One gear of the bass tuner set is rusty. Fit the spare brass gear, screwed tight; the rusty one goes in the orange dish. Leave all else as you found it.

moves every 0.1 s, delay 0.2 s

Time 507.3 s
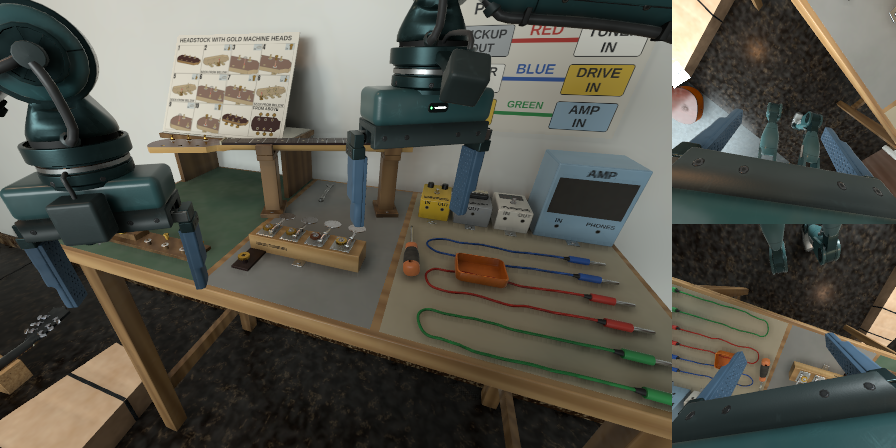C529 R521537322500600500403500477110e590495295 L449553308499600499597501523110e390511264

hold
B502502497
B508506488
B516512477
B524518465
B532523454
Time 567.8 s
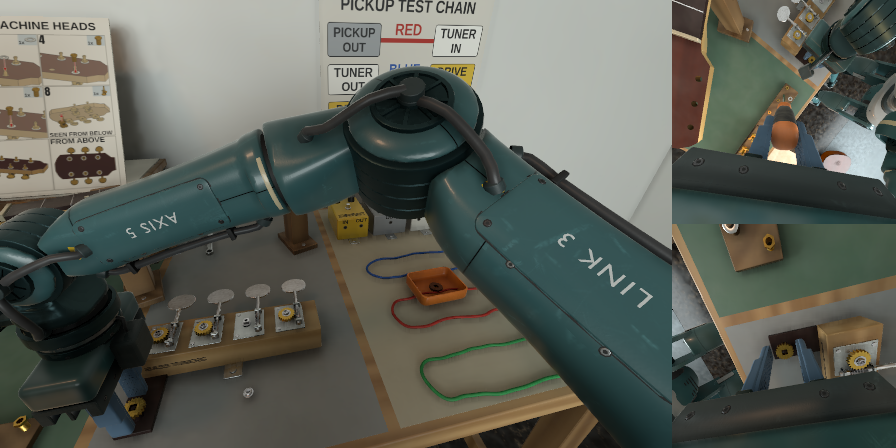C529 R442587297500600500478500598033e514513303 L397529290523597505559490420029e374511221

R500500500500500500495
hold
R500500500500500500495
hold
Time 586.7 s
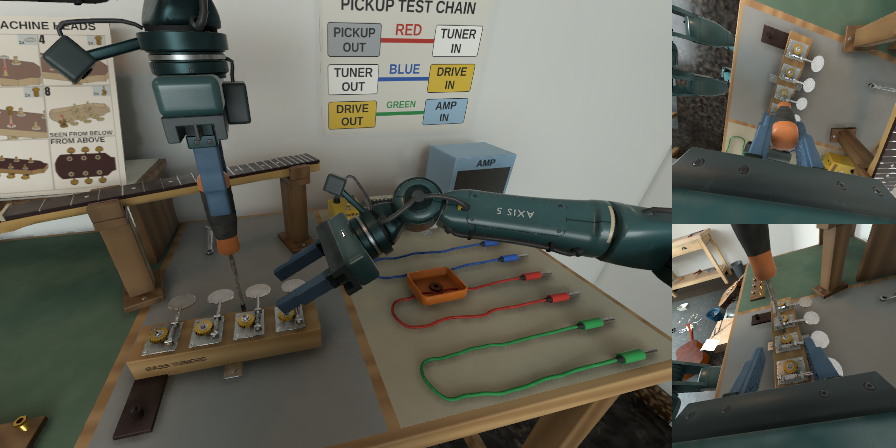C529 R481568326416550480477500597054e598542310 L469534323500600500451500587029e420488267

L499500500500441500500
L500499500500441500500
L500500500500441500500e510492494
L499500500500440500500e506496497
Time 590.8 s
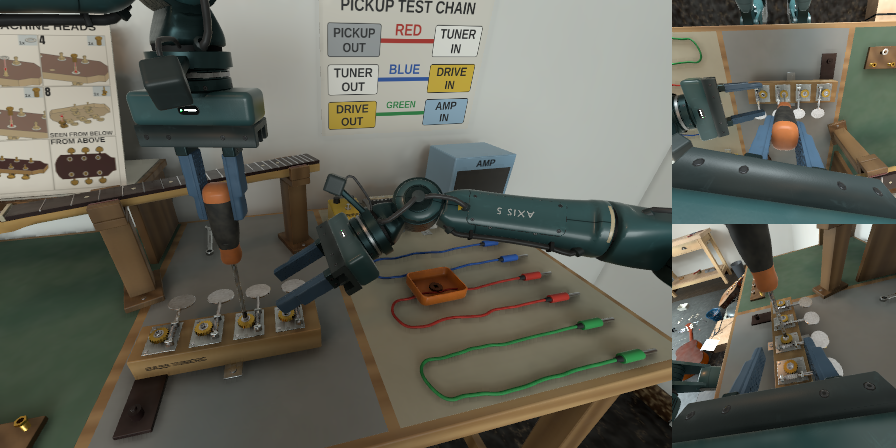C529 R481568326416550480477500597054e598542310 L469537323500600500403500524029e415496273

L500502500501563499500
L500502500501562500500
L500502500501563500500
L500502500501562500500
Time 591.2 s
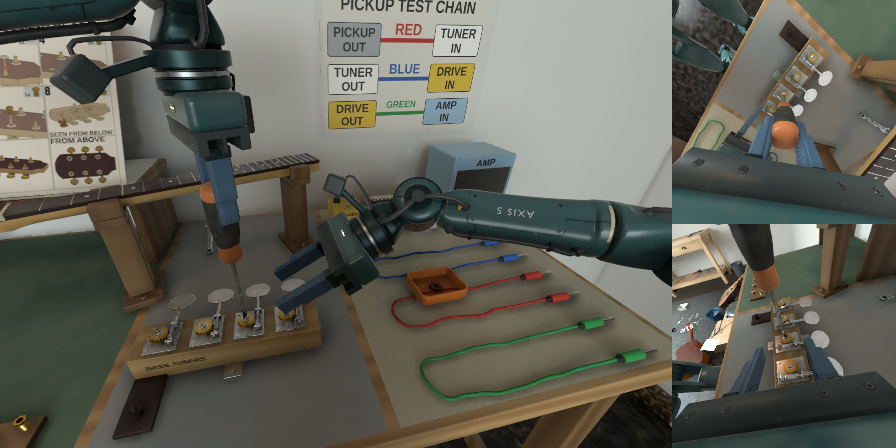C529 R481568326416550480477500597054e598542310 L469537323500600500459500591029e413501276

L500502500501563500500e498507504
L500502500500563500500e499501501
L500502500500563500500e499500500
L500502500501563500500e499501500
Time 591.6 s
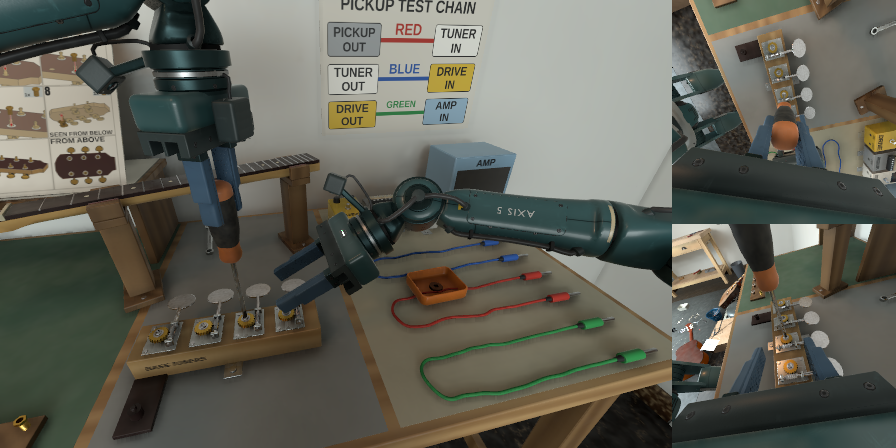C529 R481568326416550480477500597054e598542310 L469537323500600500545500589029e413504278

L500503500501563500500e499501500
L500503500500563500500e499501500
L499503501500562500500
L499503500500561500500
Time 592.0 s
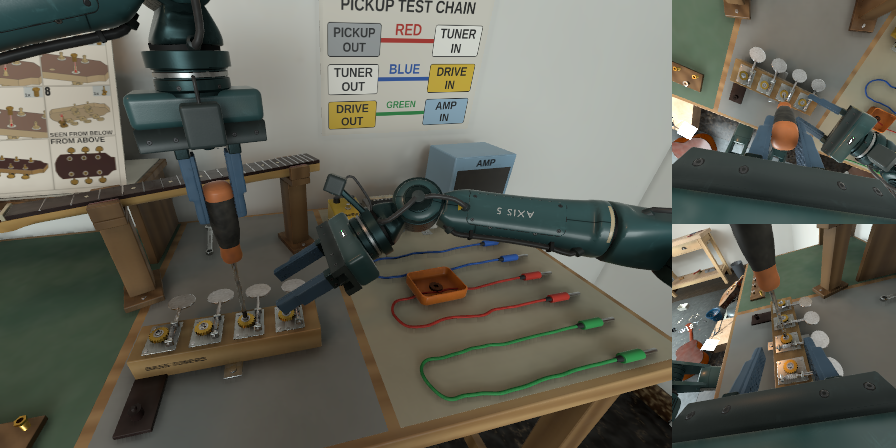C529 R481568326416550480477500597054e598542310 L469537322500600500598500521029e412504278

L499503500500553500500e498510505
L500503500500542500500
L500503500500524500500
L500503500500510500500
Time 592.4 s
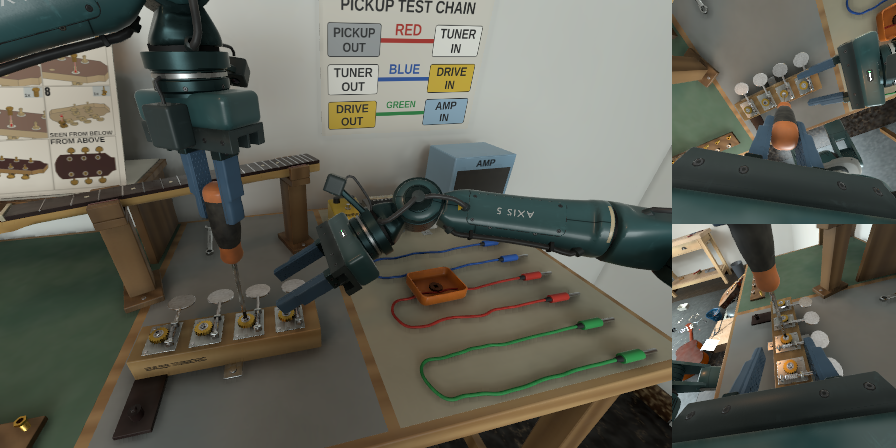C529 R481568326416550480477500597054e598542310 L468537322500600500584500445029e412508279

hold
hold
L500499501
L500495501500498500500
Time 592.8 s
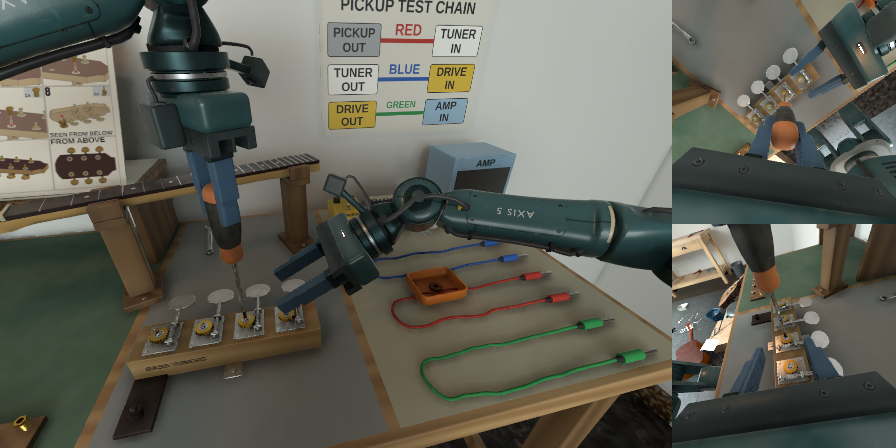C529 R481568326416550480477500597054e598542310 L468537322500600500575500434029e412508280

L500492500500486500500
L501491500500471500500
L501494500500457500500e503484491
L501496500500447499500e503477486
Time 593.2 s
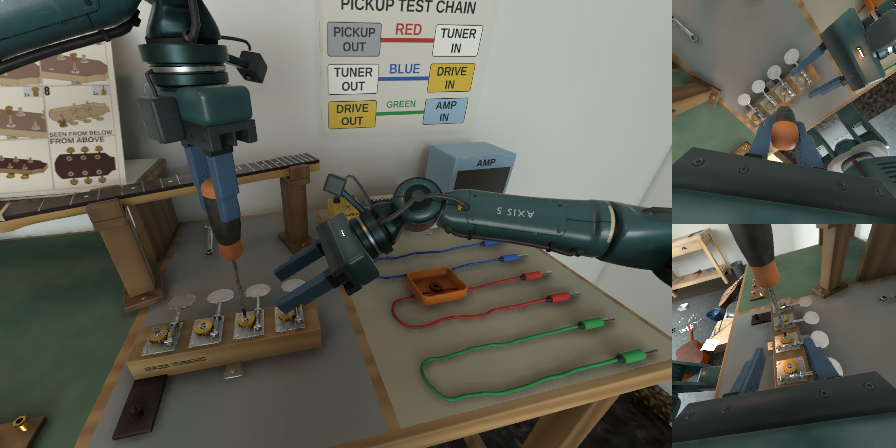C529 R481568326416550480477500597054e598542310 L468535322500600500583500444029e413506279

L500497500500442499500e503479487
L500498500500441499500
L501500501499441500500
L501500501499441500500e505487491
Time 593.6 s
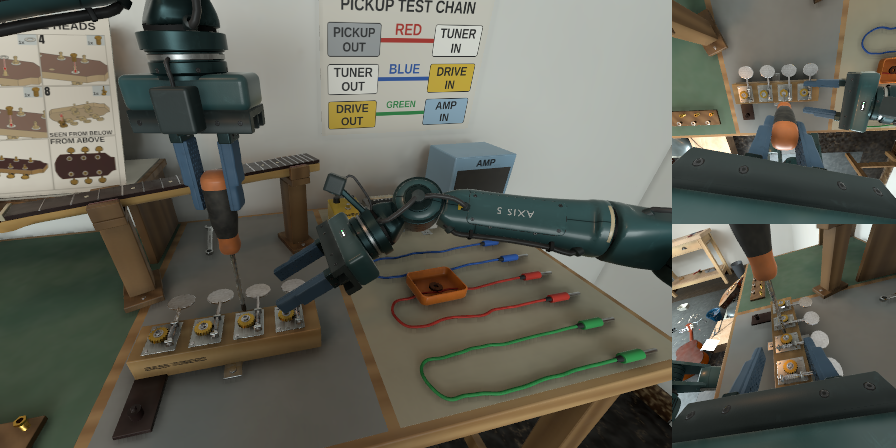C529 R481568326416550480477500597054e598542310 L468534322500600500599500517029e414499274

L501500501500441500500
L500499500500441500500
L500500500500440500500e506487490
L500500501500441500500
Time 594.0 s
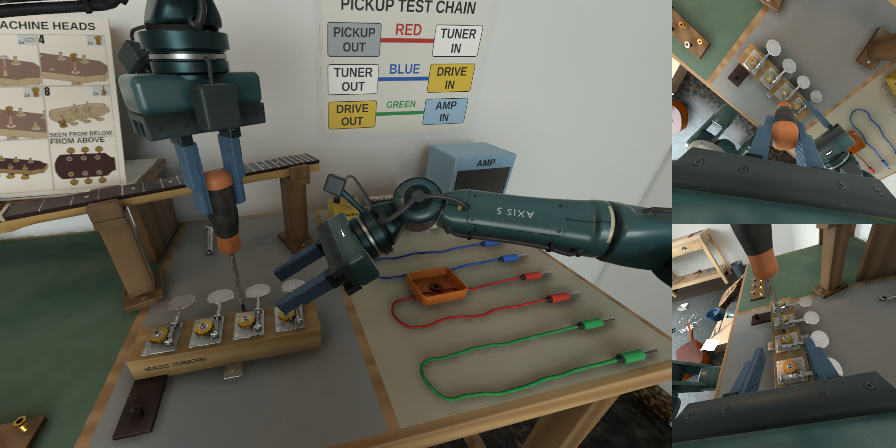C529 R481568326416550480477500597054e598542310 L469534323500600500553500585029e416494271

L500500500500441500500e509485489
L500499500500440500500
L500499501501441500500
L500500501500440500500
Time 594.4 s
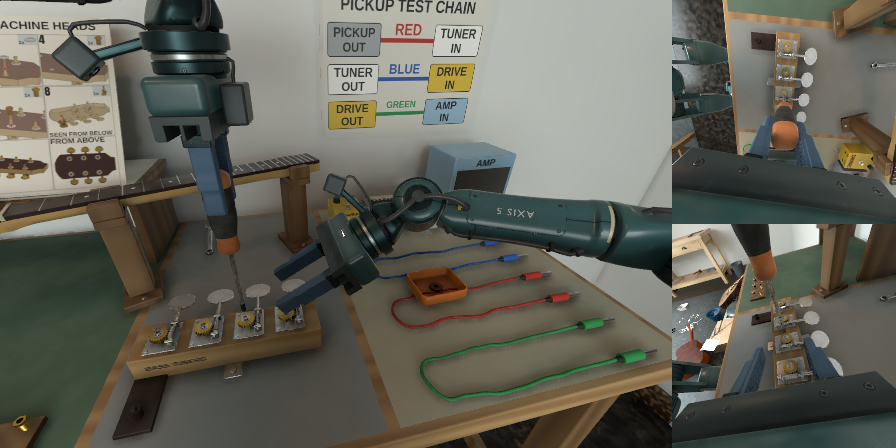C529 R481568326416550480477500597054e598542310 L469534323500600500471500596029e420488267

L499500500500441500500
L499500500500440500500
L499500500500440500500
L500500500500441500500
